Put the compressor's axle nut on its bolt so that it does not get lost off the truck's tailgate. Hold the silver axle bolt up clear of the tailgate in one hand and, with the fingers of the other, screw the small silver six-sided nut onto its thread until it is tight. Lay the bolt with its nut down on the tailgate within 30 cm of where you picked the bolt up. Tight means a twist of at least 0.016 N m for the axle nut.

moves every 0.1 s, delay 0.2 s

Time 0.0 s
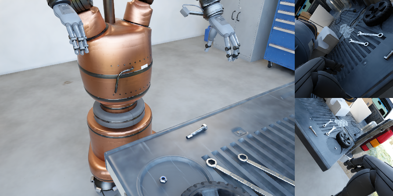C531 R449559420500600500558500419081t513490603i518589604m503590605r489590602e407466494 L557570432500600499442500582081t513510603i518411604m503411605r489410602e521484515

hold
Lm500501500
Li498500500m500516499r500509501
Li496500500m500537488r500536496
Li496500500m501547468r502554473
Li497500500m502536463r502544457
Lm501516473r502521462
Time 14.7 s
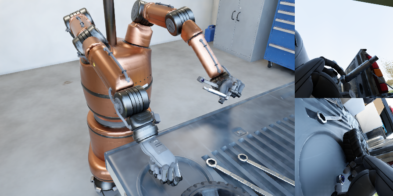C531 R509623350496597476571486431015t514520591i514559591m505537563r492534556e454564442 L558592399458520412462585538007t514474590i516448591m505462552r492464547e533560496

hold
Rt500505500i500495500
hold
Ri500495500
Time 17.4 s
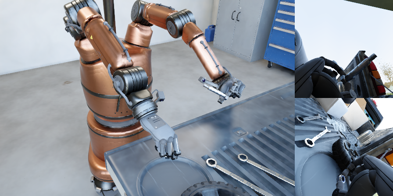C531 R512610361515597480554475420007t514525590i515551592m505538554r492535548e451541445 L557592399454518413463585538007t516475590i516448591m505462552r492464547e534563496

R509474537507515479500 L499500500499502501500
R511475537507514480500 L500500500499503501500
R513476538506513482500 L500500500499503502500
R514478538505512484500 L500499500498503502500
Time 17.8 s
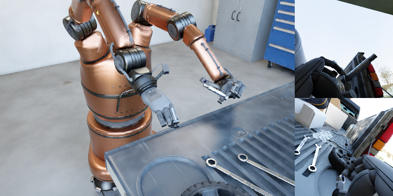C531 R517598376541589483525471408007t514525590i515551592m505538554r492535548e455521457 L557592399450516415463585537007t516475590i516448591m505462552r492464547e535565496

R515478539505512484500 L499500500498503501500
R516479539505512484500 L500500501499503501500
R516479538505511484500 L500499501499503501500
R516479538505511484500 L500499500499503501500
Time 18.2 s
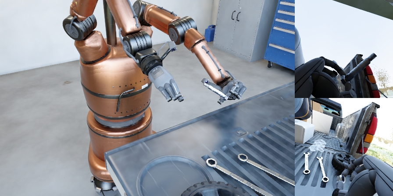C531 R524587392559578479500474403007t514525590i515551592m505538554r492535548e460510471 L557592399446513417463585537007t516475590i516448591m505462552r492464547e537570497

R518485530504509487500 L500500500499502501500
R522495519503506491500 L500500500499502501500
R522504507502504495500 L500500499499502501500
R519507499 L500500499499502501500
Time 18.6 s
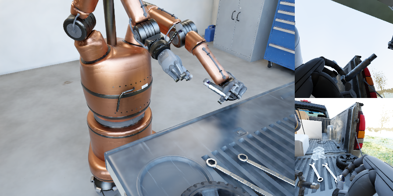C531 R532580406571565474482482403007t514525590i515551592m505538554r492535548e463504483 L557592399443511419463585537007t516475590i516448591m505462552r492464547e538573498

R512505498 Lt501493498i501509495
R505502499
hold
hold
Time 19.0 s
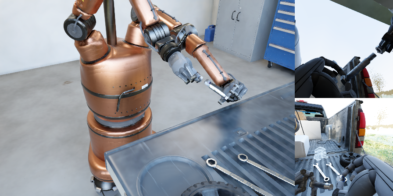C531 R539582406572564473478483404007t514525590i515551592m505538554r492535548e470507484 L557592399441509420463585537007t516475590i516448591m505462552r492464547e539577499

R500500501496499501500
R500500502492498502500
R500501503488498503500
R500501503486498503500
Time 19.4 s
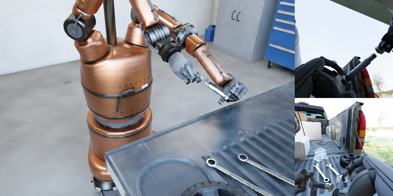C531 R539582406572563471480479404007t514525590i515551592m505538554r492535548e471508484 L557592399441509420463585537007t516475590i516449591m505462552r492464547e539577499

R501501503484497503500
R501501503484497504500
R501501503484497504500
R501500503484497503500
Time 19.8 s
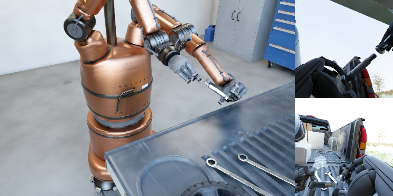C531 R539583407570560461485459410007t514525590i515551592m505538554r492535548e474510485 L557592399441509420463585537007t516475590i516449591m505462552r492464547e539577499

R501501503484497503500
R500501502484498503500
R500501502485498503500
R501502502487498503500
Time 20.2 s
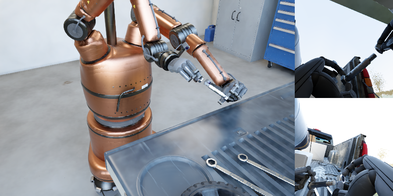C531 R539583408569553451492438422007t514525590i515551592m505538554r492535548e480515486 L557592399441509420463585537007t516475590i516449591m505462552r492464547e539577499

R502502501492499502500
R503501500
R502500499499500500500t502503499i501496498r500501500
R500500500
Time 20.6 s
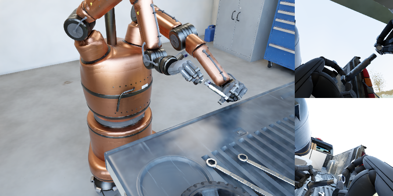C531 R540584408568548444496426432007t514525590i515551592m505538554r492535548e485520487 L557592399441509420463585537007t516475590i516449591m505462552r492464547e539577499

hold
hold
R500500501
R501501501
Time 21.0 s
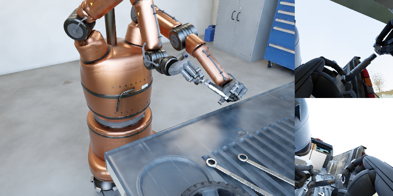C531 R540584408568547444496426433007t516525591i515550591m505538554r492536548e485520487 L557592399441509420463585537007t516475590i516449591m505462552r492464547e539577499

R501501501
R501501501
hold
hold
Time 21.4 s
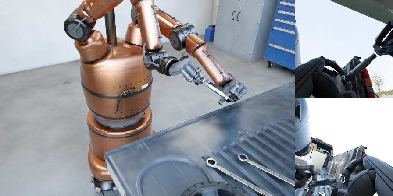C531 R541584408568547444496426433007t516525591i515550591m505538554r492536548e486521487 L557592399441509420463585537007t516475590i516449591m505462552r492464547e539577499

hold
hold
R500500500
R501500500
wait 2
R500500500
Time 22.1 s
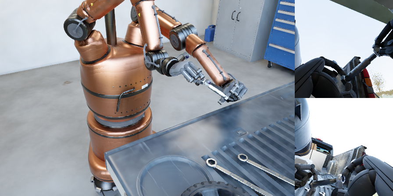C531 R541585408568547444496426433007t516525591i515550591m505538554r492536548e486521487 L557592399441509420463585537007t516475590i516449591m505462552r492464547e539577499

R501500500
R501500500
R501500500
hold
Rt499504498
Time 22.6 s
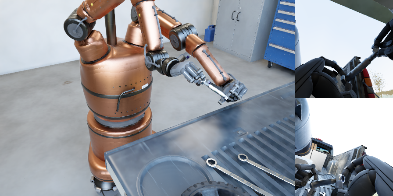C531 R542585408568547444496426433007t516525591i515550591m505538554r492536548e486521487 L557592399441509420463585537007t516475590i516449591m505462552r492464547e539577499

hold
hold
R498498501
R496497502501500499500
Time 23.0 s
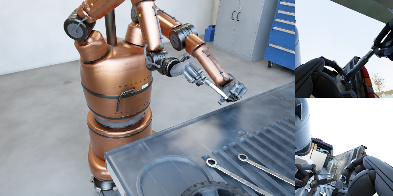C531 R542585408568547444496426433007t515525591i515551591m505538554r492536548e486522487 L557592399441509420463585537007t516475590i516449591m505462552r492464547e539577499

R497497504505504496500
R498498504511509491500
R500499505515514488500
R501500504518516486500
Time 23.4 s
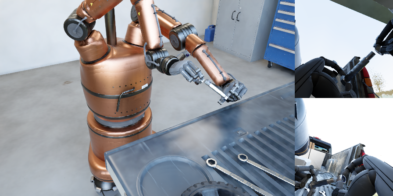C531 R541584409568547444492428431007t515525591i515551591m505538554r492536548e485520487 L557592399441509420463585537007t516475590i516449591m505462552r492464547e539577499

R502500504519517485500
R502500503519517485500e498495506
R502500503519517485500
R502500504519517485500
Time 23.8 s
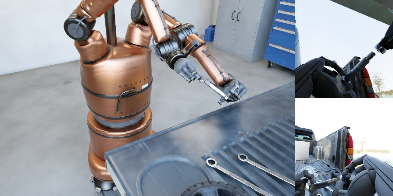C531 R541584410564548440459456420007t515525591i515551591m505538554r492536548e484517489 L557592399441509420463585537007t516475590i516449591m505462552r492464547e539577499

R501500503519518484500
R501500503519517485500
R501500503518516486500
R501500503517515487500
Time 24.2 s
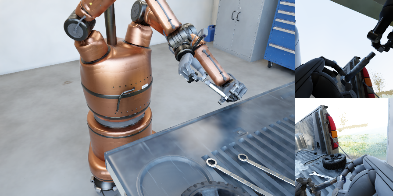C531 R542585411560550438433490427007t515525591i515551591m505538554r492536548e482516489 L557592399441509420463585537007t516475590i516449591m505462552r492464547e539577499

R500500502513512490500
R500499501509508493500
hold
R500499500501501499500
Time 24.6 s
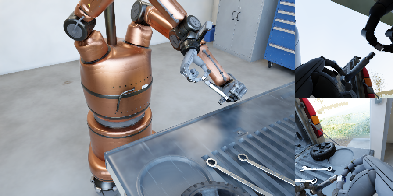C531 R542585412557554438420518442007t515525591i515551591m505538554r492536548e480515486 L557592399441509420463585537007t516475590i516449591m505462552r492464547e539577499

hold
hold
R499500499500497500500
R498499497501495500500
R497499495501493500500
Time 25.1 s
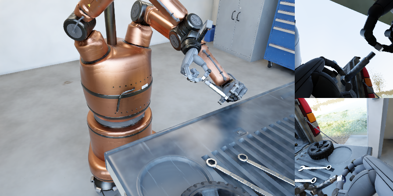C531 R543585412557554438420521444007t515525591i515551591m505538554r492536548e480515485 L557592399441509420463585537007t516475590i516449591m505462552r492464547e539577499

R497498494500493499500
R498499496500495499500
R500500498500497500500
hold
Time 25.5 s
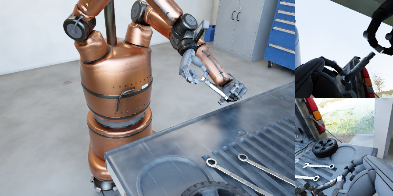C531 R542585411562554444425522438007t515525591i515551591m505538554r492536548e476513483 L557592399441509420463585537007t516475590i516449591m505462552r492464547e539577499

R500499500
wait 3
R501500500
hold
R501500500
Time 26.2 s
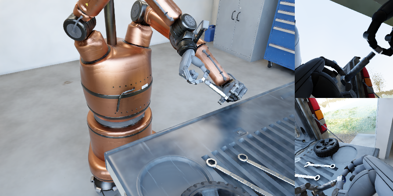C531 R542585410564554445427522436007t515525591i515551591m505538554r492536548e476513483 L557592399441509420463585537007t516475590i516449591m505462552r492464547e539577499

hold
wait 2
R500500499 Lt501491497i500508496
hold
hold
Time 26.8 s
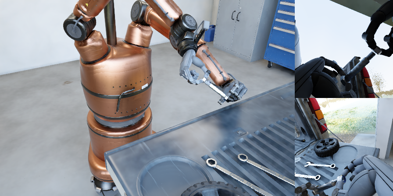C531 R543585410564554445427522436007t515525591i515551591m505538554r492536548e476513483 L557592399441509420463585537007t516475590i516449591m505462552r492464547e539577499

hold
R499498499502497500500
R499497498503495501500
R499497498504495501500
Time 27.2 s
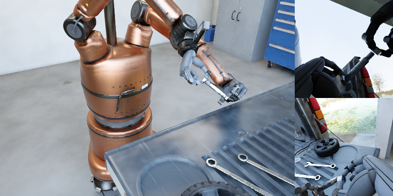C531 R543585410564555446427522435007t515525591i515551591m505538554r492536548e476513483 L557592399441509420463585537007t516475591i515449591m505462552r492464547e539577499

R500498499503496501500
hold
hold
hold
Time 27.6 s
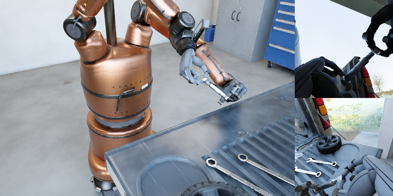C531 R543584409567558453431524432007t515525591i515551591m505538554r492536548e473512481 L557592399441509420463585537007t516475591i515449591m505462552r492464547e539577499

R499500500
R499500499
hold
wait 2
R501500500
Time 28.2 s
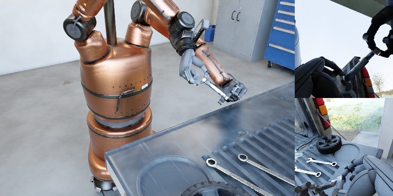C531 R542584409567558453431524432007t515525591i515551591m505538554r492536548e473512480 L557592399441509420463585537007t516475591i515449591m505462552r492464547e539577499

hold
hold
hold
R500500500
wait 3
R500499501
hold
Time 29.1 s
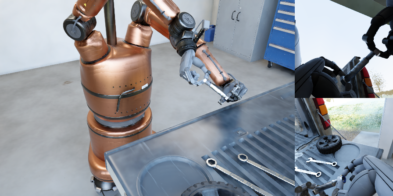C531 R543585408567558453431524432007t515525590i515551591m505538554r492536548e473512480 L557592399441509420463585537007t516475591i515449591m505462552r492464547e539577499

R501499501
hold
R500499500t501503499
hold
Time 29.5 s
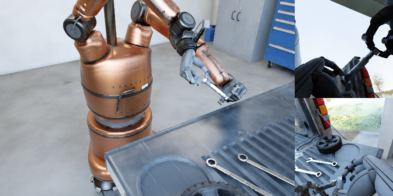C531 R543584409567558453431524432007t515525590i515551591m505538554r492536548e473512480 L557592399441509420463585537007t516475591i515449591m505462552r492464547e539577499

Lt500491496
hold
hold
hold
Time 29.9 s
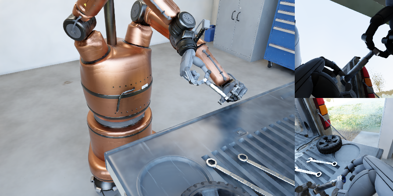C531 R543584408567558453431524432007t515525591i515551591m505538554r492536548e473512480 L557592399441509420463585537007t515475590i515449591m505462552r492464547e539577499

hold
hold
hold
R501500500
hold
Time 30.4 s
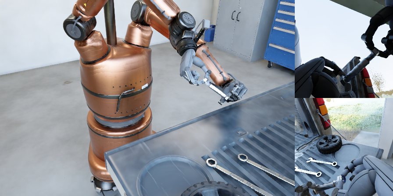C531 R543584408567558453431524432007t515525591i515551591m505538554r492536548e473512480 L557592399441509420463585537007t515475590i515449591m505462552r492464547e539577499

hold
hold
R498498502
R496497503499499500500
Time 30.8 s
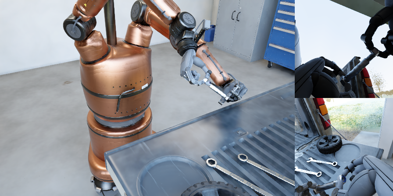C531 R543584408567558453431524432007t515525591i515551591m505538554r492536548e473513480 L557592399441509420463585537007t514475590i515449591m505462552r492464547e539577499

R495497502493497502500
R496498501486495503500
R498500501481493504500
R498500501478491505500
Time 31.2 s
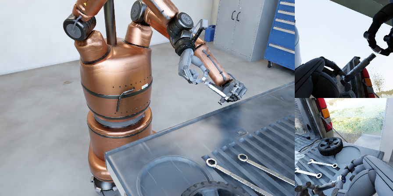C531 R542584409567556451433518428007t515525591i515551591m505538554r492536548e473511482 L557592399441509420463585537007t514475590i515449591m505462552r492464547e539577499

R498500501478491504500
R499500500480492503500
R499500500485494503500
R499500501489496502500
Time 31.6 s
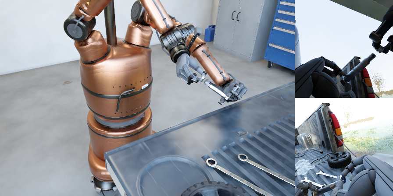C531 R541583409570546445441493420007t515525591i515551591m505538554r492536548e478513486 L557592399441509420463585537007t514475590i515449591m505462552r492464547e539577499

R500499501494498501500
hold
hold
hold
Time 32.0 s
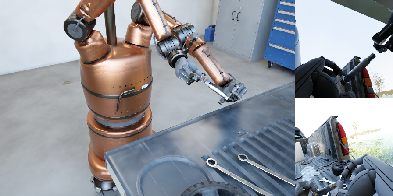C531 R541583409572538443447477418007t515525591i515551591m505538554r492536548e481516487 L557592399441509420463585537007t514475590i515449591m505462552r492464547e539577499

hold
R500500500502498502500
R500501500504495503500
R500502499505494503500
R501502499505495503500
R501501500504496503500
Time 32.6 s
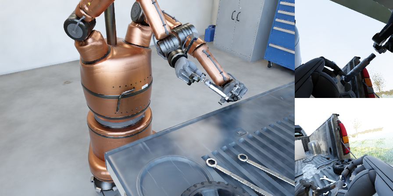C531 R541584409573542446450478416007t515525591i515551591m505538554r492536548e480515486 L557592399441509420463585537007t514475590i515449591m505462552r492464547e539577499

R501500500503497503500
R500500499502498502500
R500500499501498501500
hold
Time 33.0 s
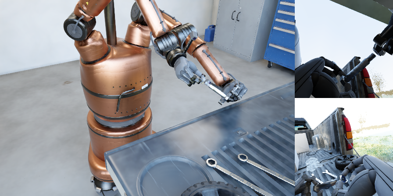C531 R542585409574548453457482412007t515525591i515551591m505538554r492536548e477513485 L557592399441509420463585537007t514475590i515449591m505462552r492464547e539577499

hold
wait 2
R501500500
hold
hold
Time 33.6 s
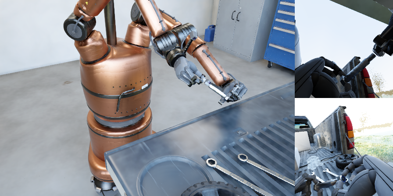C531 R542585409575549455458482411007t515525591i515551591m505538554r492536548e477513484 L557592399441509420463585537007t514475590i515449591m505462552r492464547e539577499

hold
R500500500
R501500500
hold
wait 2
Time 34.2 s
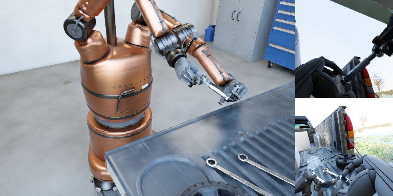C531 R542585408575549455458482411007t515525591i515551591m505538554r492536548e477513484 L557592399441509420463585537007t514475590i515449591m505462552r492464547e539577499

R500500500
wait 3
R500499500
R501499500
hold
Rt499504498
hold
R500500500
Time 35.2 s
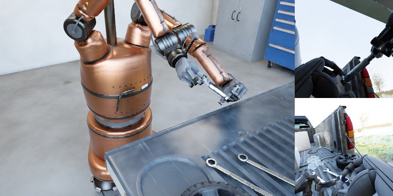C531 R543585408575549455458482411007t515525591i515550591m505538554r492536548e477514484 L557592399441509420463585537007t514475590i515449591m505462552r492464547e539577499

hold
hold
hold
R500499501508504496500
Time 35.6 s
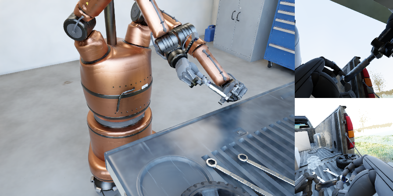C531 R543585408575549455458482411007t515525591i515551591m505538554r492536548e478514484 L557592399441509420463585537007t514475590i515449591m505462552r492464547e539577499

R500500501516509492500
R500500501523514489500
R500500501528516487500
R501499502533518484500e482495482
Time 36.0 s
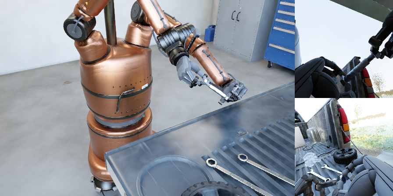C531 R543586408574550456449499414007t515525590i515551591m505538554r492536548e476513484 L557592399441509420463585537007t514475590i515449591m505462552r492464547e539577499

R500500502536520483500
R500499501538522482500
R501499502538521482500
R501499502538521482500
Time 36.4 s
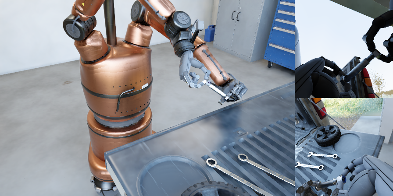C531 R543586409575553460434550443007t514525590i515551591m505538554r492536548e470511478 L557592399441509420463585537007t514475590i515449591m505462552r492464547e539577499

R500500502538521482500
R501500502538521481500e478523465
R501499501538521481500e475530462
R500498500538521482500e474535463
